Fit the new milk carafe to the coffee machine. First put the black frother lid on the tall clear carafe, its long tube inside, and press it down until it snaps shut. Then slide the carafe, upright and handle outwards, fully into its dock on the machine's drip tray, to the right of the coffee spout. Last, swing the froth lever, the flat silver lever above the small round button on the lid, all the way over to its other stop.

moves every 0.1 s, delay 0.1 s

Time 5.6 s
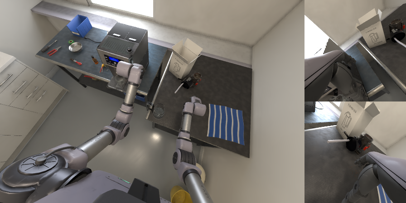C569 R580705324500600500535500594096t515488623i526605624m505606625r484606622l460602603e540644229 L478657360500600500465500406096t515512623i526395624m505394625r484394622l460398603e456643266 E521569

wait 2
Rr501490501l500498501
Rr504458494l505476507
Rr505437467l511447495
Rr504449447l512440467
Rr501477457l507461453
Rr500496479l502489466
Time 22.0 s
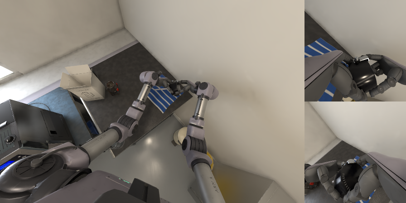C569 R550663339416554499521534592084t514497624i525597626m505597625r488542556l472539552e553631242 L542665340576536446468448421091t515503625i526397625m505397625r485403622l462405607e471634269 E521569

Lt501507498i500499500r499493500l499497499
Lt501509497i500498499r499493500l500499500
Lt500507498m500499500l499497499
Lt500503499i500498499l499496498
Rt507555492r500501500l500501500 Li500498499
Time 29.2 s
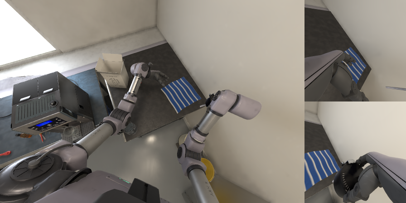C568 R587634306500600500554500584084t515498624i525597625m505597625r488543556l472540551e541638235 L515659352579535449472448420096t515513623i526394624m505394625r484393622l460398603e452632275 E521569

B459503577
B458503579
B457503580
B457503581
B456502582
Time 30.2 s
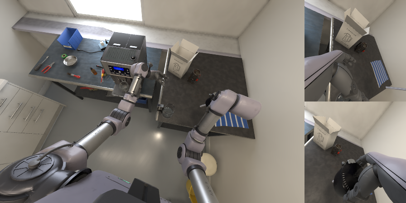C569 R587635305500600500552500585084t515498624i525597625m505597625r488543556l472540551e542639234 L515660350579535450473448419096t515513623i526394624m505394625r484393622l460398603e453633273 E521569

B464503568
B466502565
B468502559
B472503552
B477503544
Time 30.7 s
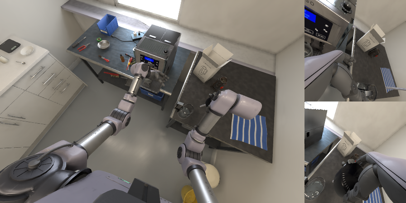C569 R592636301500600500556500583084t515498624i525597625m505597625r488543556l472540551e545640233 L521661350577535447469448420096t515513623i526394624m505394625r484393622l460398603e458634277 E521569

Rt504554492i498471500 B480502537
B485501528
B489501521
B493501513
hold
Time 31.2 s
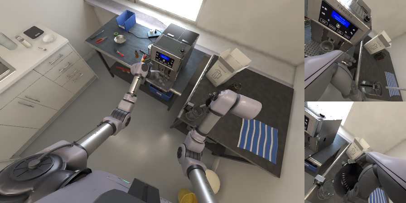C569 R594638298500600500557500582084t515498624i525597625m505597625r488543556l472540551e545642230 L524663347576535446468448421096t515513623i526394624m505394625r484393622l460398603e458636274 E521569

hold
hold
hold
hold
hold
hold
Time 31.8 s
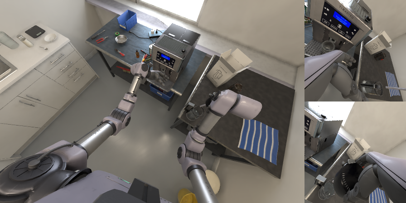C569 R595638298500600500557500582084t515498624i525597625m505597625r488543556l472540551e545642230 L525663347576535445468448421096t515513623i526394624m505394625r484393622l460398603e459636274 E521569

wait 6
E496499
E478494
E448487
E414478
E385471
E370467
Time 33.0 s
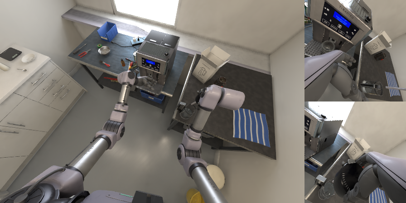C566 R578640320500600500541500591084t515498624i525597625m505597625r488543556l472540551e542644243 L501665355585535460483448417096t515513623i526394624m505394625r484393622l460398603e449638271 E504564

E368467
E382471
E410478
E447487
hold
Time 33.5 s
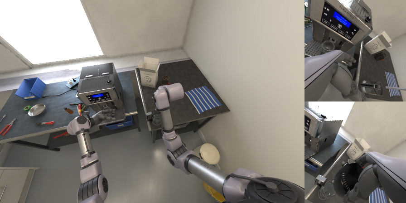C557 R515640347500600500479500598084t515498624i525597625m505597625r488543556l472540551e531645264 L431665329592535519536448423096t515513623i526394624m505394625r484393622l460398603e439639231 E471556

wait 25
Ri498471501m499473497
Ri498471501m499473497
Ri498471500m499473496
Ri498471500m499473496
Ri498471500m499473496
Ri498471500m499473496
Ri499471501m499473497
Ri499471501m499473497
Ri499471500m499473496
Ri498471500m499473496
Ri498471500m499473496
Ri499471501m499473497
Ri499471501m499473497
Ri499471500m499473496
Ri499471500m499473496
Ri499471500m499473496
Ri499471501m499473497
Ri499471501m499473497
Ri499471501m499473497
Ri499471500m499473496
Ri499471500m499473496
Ri499471500m499473496
Ri499471501m499473497
Ri499471501m499473497
Ri499471501m499473497
Ri499471500m499473496
Ri499471500m499473496
Ri499471500m499473496
Ri499471501m499473497
Ri499471501m499473497
Ri499471501m499473497
Rt504553492i499471500m499473496
Ri499470500m499473496
Ri499471500m499473496
Ri499471501m499473497
Ri499471501m499473497
Ri499471501m499473497
Ri499471500m499473496
Ri499470500m499473496
Ri499470500m499473496
Ri499471501m499473497
Ri499471501m499473497
Ri499471501m499473497
Ri499470500m499473496
Ri499470500m499473496
Ri499470500m499473496
Ri499471501m499473497
Ri499471501m499473497
Ri499471501m499473497
Ri499470500m499473496
Ri499470500m499473496
Ri499470500m499473496
Ri499471501m499473497
Ri499471501m499473497
Ri499471501m499473497
Ri499470500m499473496
Ri499470500m499473496
Ri499470500m499473496
Ri499471501m499473497
Ri499471501m499473497
Ri499471501m499473497
Ri499470500m499473496
Ri499470500m499473496
Ri499470500m499473496
Rt505553493i499471501m499473497
Ri499471501m499473497
Ri499471500m499473496
Ri499470500m499473496
Ri499470500m499473496
Ri499471501m499473497
Ri499471501m499473497
Ri499471501m499473497
Ri499470500m499473496
Ri499470500m499473496
Ri499470500m499473496
Ri499471501m499473497
Ri499471501m499473497
Ri499471501m499473497
Ri499470500m499473496
Ri499470500m499473496
Ri499470500m499473496
Ri499471501m499473497
Ri499471501m499473497
Ri499471501m499473497
Ri499470500m499473496
Ri499470500m499473496
Ri499470500m499473496
Ri499471501m499473497
Ri499471501m499473497
Ri499471501m499473497
Ri499470500m499473496
Ri499470500m499473496
Ri499470500m499473496
Ri499471501m499473497
Ri499471501m499473497
Ri499471501m499473497
Ri499470500m499473496
Ri499470500m499473496
Ri499470500m499473496
R500502500i499471501m499473497
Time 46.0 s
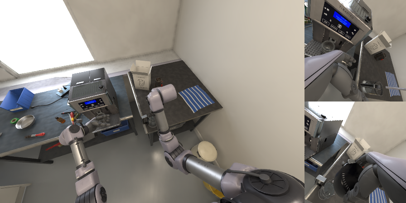C556 R505641347500600500471500596084t515498624i525597625m505597625r488543556l472540551e528645266 L423666323590535526542448426096t515513623i526394624m505394625r484393622l460398603e440639225 E469556

R501511501t504553493i499471501m499473497
R503522501501500500500i499471501m499473497
R503532502i499470500m499473496
R502539502501501500500i499470500m499473496
R501542502i499470500m499473496
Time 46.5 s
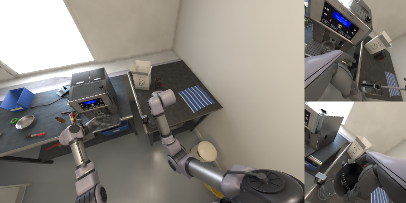C556 R506652348500600501471499596084t515498624i525597625m505597625r488543556l472540551e532648262 L423666323590535526542448426096t515513623i526394624m505394625r484393622l460398603e440639225 E469556

R498542501i499471501m499473497
R495542502i499471501m499473497
R493540502i499471501m499473497
R492537502i499470500m499473496
R493531502i499470500m499473496
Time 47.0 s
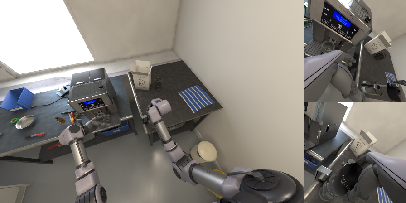C556 R504677349500600501471499596084t515498624i525597626m505597625r488543556l472540551e538653254 L423666323590535526542448426096t515513623i526394624m505394625r484393622l460398603e440639225 E469556

R495525502i499470501m499473497
R498520501i499471501m499473497
R499515500i499471501m499473497
R499511500i499470500m499473496
R499505500i499470500m499473496
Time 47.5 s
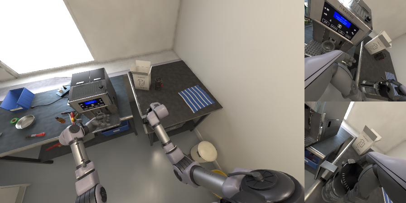C556 R502687349500600501472499596084t515498624i525597626m505597625r488543556l472540551e539653252 L423666323590535526542448426096t515513623i526394624m505394625r484393622l460398603e440639225 E469556

Ri499470501m499473497
Ri499471501m499473497
Ri499471501m499473497
Ri499470500m498473496
Ri499470500m498473496
Ri499470501m498473497
Ri499471501m498473497
Ri499471501m498473497
Ri499470500m498473496
Ri499470500m498473496
Ri499470501m498473497
Ri499471501m498473497
Ri499471501m498473497
Ri499470500m498473496
Ri499470500m498473496
Ri499470501m498473497
Ri499471501m498473497
Ri499471501m498473497
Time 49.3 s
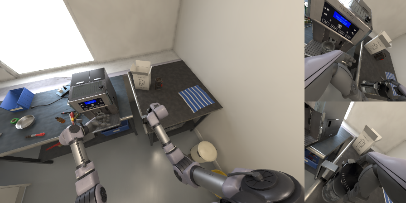C556 R502688349500600501472499596084t515498624i525597626m505597625r488543556l472540551e539653252 L423666323590535526542448426096t515513623i526394624m505394625r484393622l460398603e440639225 E469556

Ri499470500m498473496
Ri499470500m498473496
Ri499470501m498473497
Ri499471501m498473497
Ri499471501m498473497
Ri499470500m498473496
Ri499470500m498473496
Ri499470501m498473497
Ri499471501m498473497
Ri499471501m498473497
Ri499470500m498473496
Ri499470500m498473496
Ri499470501m498473497
Ri499471501m498473497
Ri499471501m498473497
Ri499470501m498473497
Ri499470500m498473496
Ri499470500m498473496
Ri499470501m498473497
Ri499471501m498473497
Ri499471501m498473497
Ri499470501m498473497
Ri499470500m498473496
Ri499470500m498473496
Ri499470501m498473497
Ri499471501m498473497
Ri499471501m498473497
R500501501i499470501m498473497
R499502501i499470500m498473496
R499503501i499470500m498473496
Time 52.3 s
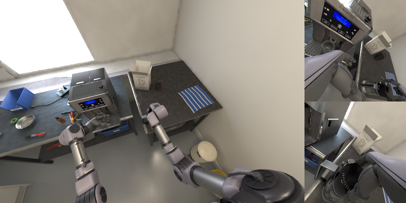C556 R502688350500600501472499596084t515498624i525597626m505597625r488543556l472540551e539653252 L423666323590535526542448426096t515513623i526394624m505394625r484393622l460398603e440639225 E469556

R499504500i499470501m498473497
R500504500i499471501m498473497
R500504500i499471501m498473497
R500504501i499470501m498473497
R500505500500500499500i499470501m498473497
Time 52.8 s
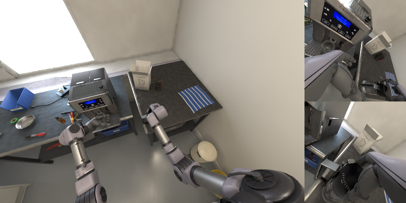C556 R501690350500600501471499596084t515498624i525597626m505597625r488543556l472540551e540653252 L423666323590535526542448426096t515513623i526394624m505394625r484393622l460398603e440639225 E469556

R500504500i499470500m498473496
R500504500i499470500m498473496
R500504500i499470500m498473496
R500505500i499471501m498473497
R501499500i499471501m498473497
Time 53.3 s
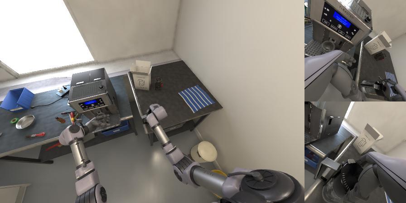C556 R501692350501600502472499596084t515497624i525597626m505596625r488543556l472540551e539653252 L423666323590535526542448426096t515513623i526394624m505394625r484393622l460398603e440639225 E469556

R502499499i499471501m498473497
Ri499470501m498473497
Ri499470501m498473497
Ri499470500m498473496
Ri499470500m498473496
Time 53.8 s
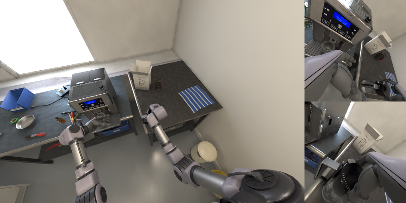C556 R501692350501600502471499596084t515498624i525597626m505597625r488543556l472540551e539653252 L423666323590535526542448426096t515513623i526394624m505394625r484393622l460398603e440639225 E469556

Ri499470501m498473497
Rt503553493i499470501m498473497
Ri499470501m498473497
R501501500i499470501m498473497
R501502500i499470501m498473497
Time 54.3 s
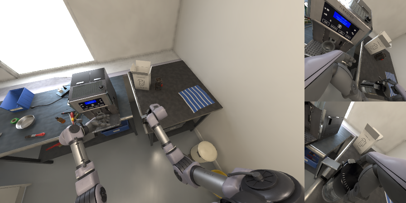C556 R501692350501600502471499596084t515498624i525597626m505597625r488543556l472540551e539653252 L423666323590535526542448426096t515513623i526394624m505394625r484393622l460398603e440639225 E469556

R501504499i499470501m498473497
R502506499i499470501m498473497
R502508499i499470501m498473497
R502510499i499470501m498473497
R503512498i499470501m498473497
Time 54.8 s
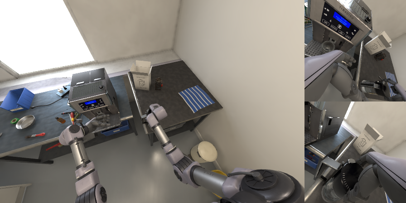C556 R501692350500600502472498596084t515498624i525597626m505597625r488543556l472540551e539653252 L423666323590535526542448426096t515513623i526394624m505394625r484393622l460398603e440639225 E469556

R504513497t503555492i498472501
R504515497500500499500
R504516497
R501500499500500500500
hold
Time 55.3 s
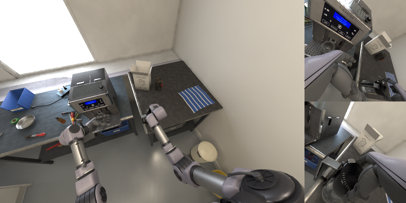C556 R500693350500600502472498596084t515498624i525597625m505597625r488543556l472540551e539653252 L423666323590535526543448426096t515513623i526394624m505394625r484393622l460398603e440639225 E469556

hold
hold
hold
hold
hold
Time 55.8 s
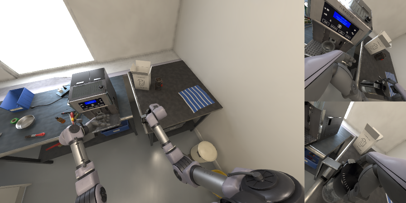C556 R500692350500600502472498596084t515498624i525597626m505597626r488543556l472540551e539653253 L423665323590535526542448426096t515513623i526394624m505394625r484393622l460398603e440639225 E469556

hold
hold
hold
hold
hold
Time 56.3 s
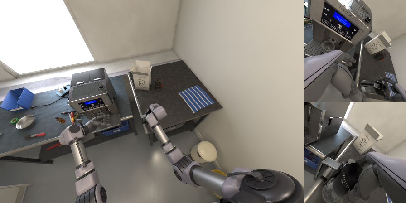C556 R500692350500600502472498596084t515498624i525597626m505597626r488543556l472540551e539653253 L423666323590535526542448426096t515513623i526394624m505394625r484393622l460398603e440639225 E469556

hold
hold
hold
hold
Rt505555492
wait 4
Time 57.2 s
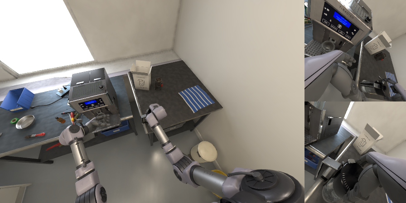C556 R500692350500600502472498596084t515498624i525597625m505597626r488543556l472540551e539653253 L423666323590535526542448426096t515513623i526394624m505394625r484393622l460398603e440639225 E469556

hold
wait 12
R500499500500500500500
hold
hold
hold
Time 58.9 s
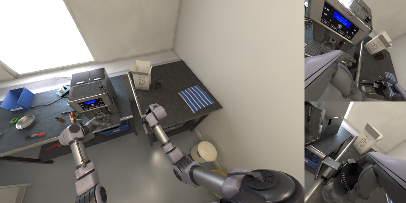C556 R500692350500600501472499596084t516498624i525597625m505597626r488543556l472540551e539653253 L423666323590535526542448426096t515513623i526394624m505394625r484393622l460398603e440639225 E469556

Rt504552494i498473501m500475497
R501501500t501526501i499487502m500488500
Rt499500500i500500501m500500501
Rt500499500i500501500m500501500
hold
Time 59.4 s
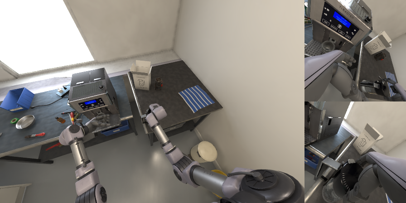C556 R500692350500600502472498596087t516496624i525599626m505597626r488543556l472540551e539653253 L423665323590535526542448426096t515513623i526394624m505394625r484393622l460398603e440639225 E469556

Ri500499500m500501499
R501501500t500500501i500500501m500501500
Rt500496500i500504500m500505500r500500501l500500501
Rt500492498i500505499m500507500r500498505l500499504
Rt499493498r500499505l501498505
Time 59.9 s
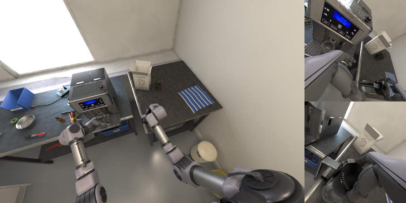C556 R500692351500600502472498596095t516492624i526604625m505600626r488543556l472540551e539653253 L423666323590535526542448426096t515513623i526394624m505394625r484393622l460398603e440639225 E469556

Rr500499505l501498506
Rt499499500r500499505
Rt500502501r500499504l500499503
Rr500499503
Ri500498501l500500501
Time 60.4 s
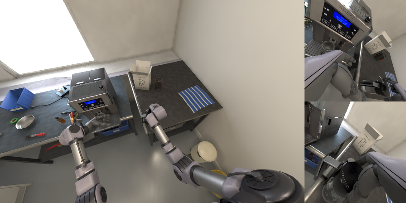C556 R501692351500600502472498596096t515487623i526608624m505606625r489541565l473537559e539653253 L423666323590535526542448426096t515513623i526394624m505394625r484393622l460398603e440639225 E469556

hold
Rr500500501
Ri500497501
hold
R500498499
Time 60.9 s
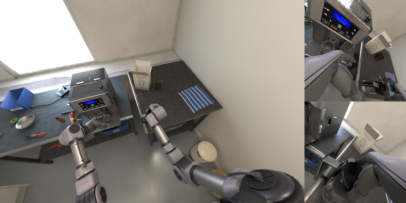C556 R501692351500600502472498596096t515488623i526607624m505606625r489540566l473538559e539653253 L423666323590535526542448426096t515513623i526394624m505394625r484393622l460398603e440639225 E469556

R500495499
R500490499
R500484500
R500476500
R500469500i500501500
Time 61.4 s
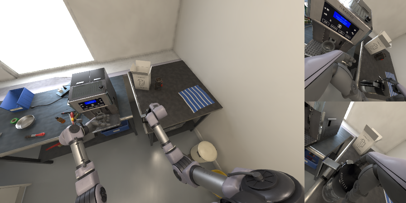C556 R501688350500600502472498596096t515488623i526605625m505606625r489540566l473538559e538653253 L423666323590535526542448426096t515513623i526394624m505394625r484393622l460398603e440639225 E469556

R500465500
R500464500
R500475499
R500489499
hold
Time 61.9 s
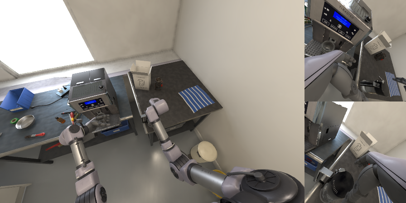C556 R501671350500600502472498596096t515488623i526605625m505606625r489540566l473538559e535651255 L423666323590535526542448426096t515513623i526394624m505394625r484393622l460398603e440639225 E469556

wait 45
Li500503501
Lt506497501i500499500m500499500
Lt534475502i501488495m500491498r500497499
Lt557444489i503472484m500478495r499488496l499495497
Lt551418468i504467475m500467488r497472485l497488491
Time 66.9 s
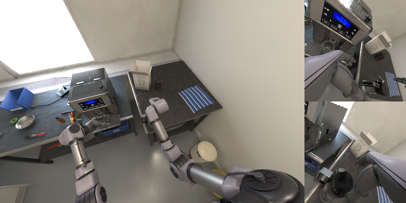C556 R501671350500600502472498596096t515488623i526605625m505606625r489540566l473538559e535651255 L423666323590535526542448426096t537501625i527387621m505388625r484392621l460397603e440639225 E469556

Lt514411453i503477481m500465480r497469480l497485488
Lt486436462i501488488m500476483r498478483l497487488
Lt479467481m500491492r499491492
Lt486489495i500498497
Lt496498500i498517509m500513509r501505504
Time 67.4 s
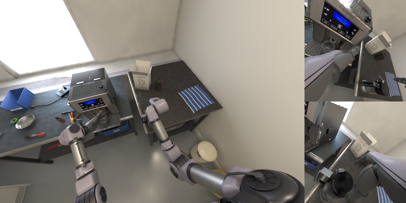C556 R501671350500600502472498596096t515488623i526605625m505606625r489540566l473538559e535651255 L423666323590535526542448426030t562400576i530360601m505350605r480358601l456381589e440639225 E469556

Lt501502502i496542511m500536515r502523513l502508505
Lt505505503i495553503m500554508r504546512l506528510
Li496540493m500547499r504549503l509544504
Lt503504502m500530491r503537494l508537497
Ll504520494
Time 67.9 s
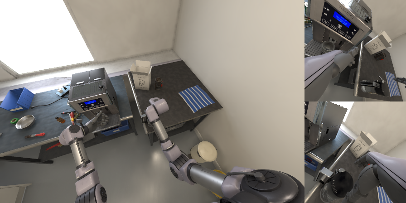C556 R501671350500600502472498596096t515488623i526605625m505606625r489540566l473538559e535651255 L423666323590535526542448426000t563402578i525414608m505404617r485403614l463409599e440639225 E469556

Lt501501501r501507496
Lr500503498l501504497
L496509499499496500500
L490522496497490500500r500501499
L485535492495483500500
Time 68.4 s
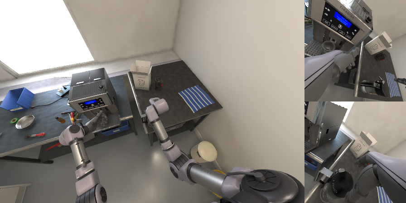C556 R501671350500600502472498596096t515488623i526605625m505606625r489540566l473538559e535651255 L422668323589536530545447429000t565404580i524420605m505416611r486421606l467432591e440640224 E469556

L479545488494478500500
L477550483495476501500
L476551479495475502500
L477548475496476503500
L477545471498476504500
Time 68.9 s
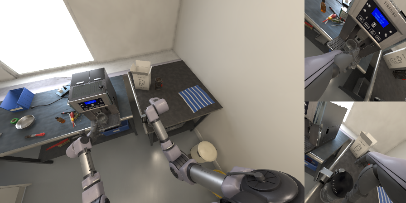C556 R501671350500600502472498596096t515488623i526605625m505606625r489540566l473538559e535651255 L409693315570541559570442458000t565404580i524420605m505416611r486422606l467432591e446649212 E469556

L478544466499477505500
L481542461500478506500
L483538457502479507500
L487534452504480508500
L488519459510483511500
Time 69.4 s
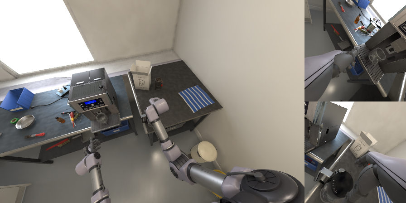C556 R501671350500600502472498596096t515488623i526605625m505606625r489540566l473538559e535651255 L397715296537546581586450489000t565404580i524420605m505416611r486422606l467432591e455656195 E469556

L488496475517488514500
R500499501501500500500 L487478486522490516500
L489469487524492518500
L495466482525493518500
L499466475524493517500
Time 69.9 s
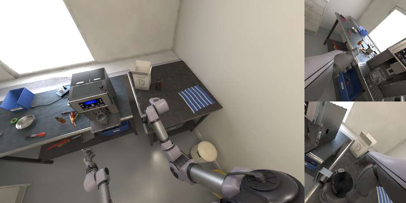C556 R501671350500600502472498596096t515488623i526605625m505606625r489540566l473538559e535651255 L391709285511524596597476495000t565404580i524420605m505416611r486422606l467432591e460657186 E469556

L510476467521496514500
L524492458516501508500
L534502455512506503500
L539503456510508501500
L541501460509510500500
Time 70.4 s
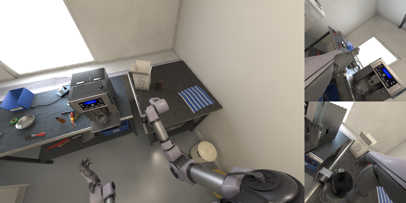C556 R501671350500600502472498596096t515488623i526605625m505606625r489540566l473538559e535651255 L401698264508491599600498491000t565404580i524420605m505416611r486422606l467432591e469657169 E469556

L543500461509512499500
L538500467508512498500
L529500475506510498500
L518500486504506498500
L507500494
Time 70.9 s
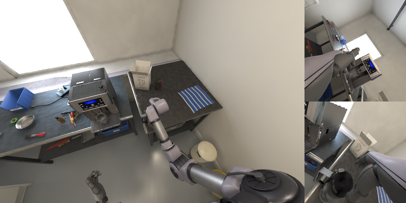C556 R501671350500600502472498596096t515488623i526605625m505606625r489540566l473538559e535651255 L419698248525478594597498474000t565404580i524420605m505416611r486422606l467432591e475655159 E469556

hold
hold
B501500499
B505499492
B512496480
